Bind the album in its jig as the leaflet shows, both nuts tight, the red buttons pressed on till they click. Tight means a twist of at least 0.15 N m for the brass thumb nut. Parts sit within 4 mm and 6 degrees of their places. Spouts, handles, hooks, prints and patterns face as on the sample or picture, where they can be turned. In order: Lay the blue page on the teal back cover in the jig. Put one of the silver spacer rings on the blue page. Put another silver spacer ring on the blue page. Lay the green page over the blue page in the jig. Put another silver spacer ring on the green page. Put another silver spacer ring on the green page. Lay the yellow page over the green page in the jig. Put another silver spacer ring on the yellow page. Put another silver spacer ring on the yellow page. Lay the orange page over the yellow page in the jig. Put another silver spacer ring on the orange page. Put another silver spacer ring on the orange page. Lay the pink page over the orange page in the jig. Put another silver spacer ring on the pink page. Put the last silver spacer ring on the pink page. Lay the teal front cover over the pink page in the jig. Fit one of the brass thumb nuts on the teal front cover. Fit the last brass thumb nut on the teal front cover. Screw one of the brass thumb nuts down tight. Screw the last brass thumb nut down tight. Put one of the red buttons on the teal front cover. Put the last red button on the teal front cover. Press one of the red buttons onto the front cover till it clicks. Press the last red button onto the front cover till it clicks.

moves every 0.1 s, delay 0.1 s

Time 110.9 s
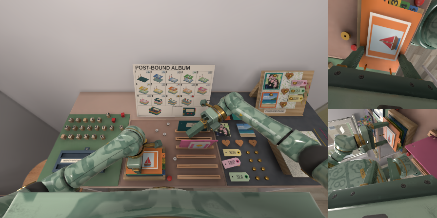C554 R524629310418534455530594517026e601594271 L474657294500600500499500400088e412611256 E500554

L505476513500500500460
L508486522500500500460
L511499531500500500460
L515511539500500500480
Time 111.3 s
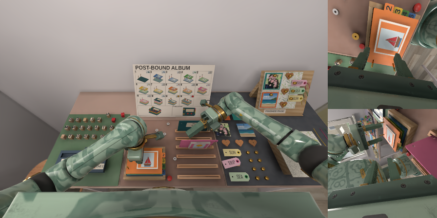C554 R524629310418534455530594517026e601594271 L476648300500600500499500400048e415610263 E500554

L517519544
L517523546
L516524547
L516523546
